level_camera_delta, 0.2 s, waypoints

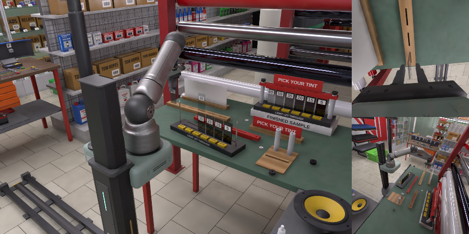R -41 602 1663, 0 100 0, -63 0 -78, 28. Base. Camera 715, -2 43 90, 100 4 0

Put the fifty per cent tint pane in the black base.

R500506500500500500500
